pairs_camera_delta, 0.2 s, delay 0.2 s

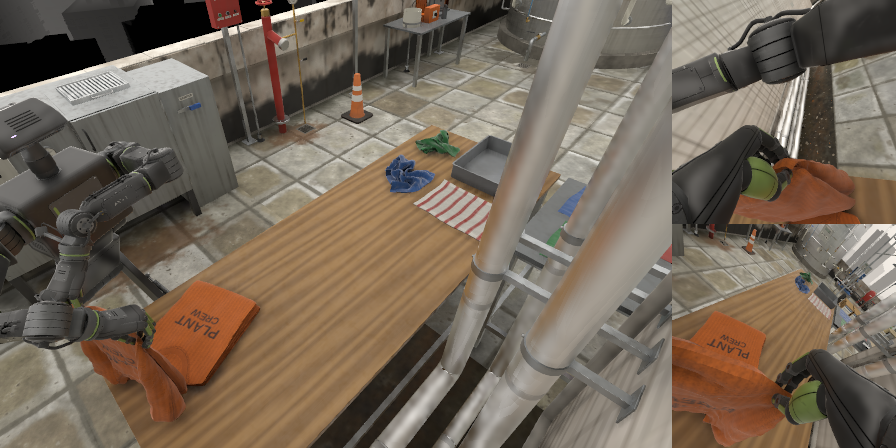R -467 269 867, -1 76 64, 64 -49 59, 3, tips 19 40 124, 25 57 126, 4 58 126, -13 52 122, -28 52 109. L -655 213 936, 1 77 63, 21 -62 75, 3, tips 15 -44 122, 21 -61 125, 4 -63 125, -12 -59 122, -27 -57 109. Base. Camera 1113, -4 -73 -68

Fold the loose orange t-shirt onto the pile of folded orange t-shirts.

R: position x=+20 y=-11 z=+45 rotation rx=-0.1 ry=+0.1 rz=-0.1 grip=-3 thumb thumb_x=+1 thumb_y=+28 thumb_z=-13 index index_x=-5 index_y=-18 index_z=-8 middle middle_x=+0 middle_y=-10 middle_z=-5 ring ring_x=+1 ring_y=-1 ring_z=+0 little little_x=+0 little_y=+0 little_z=+0 | L: position x=+19 y=-11 z=+45 rotation rx=+0.0 ry=+0.0 rz=+0.1 grip=-3 thumb thumb_x=+4 thumb_y=-22 thumb_z=-11 index index_x=-1 index_y=+16 index_z=-6 middle middle_x=+1 middle_y=+10 middle_z=-4 ring ring_x=+0 ring_y=+2 ring_z=-1 little little_x=+0 little_y=+0 little_z=+0 | base forward=+0 left=+0 turn_left=+0.0
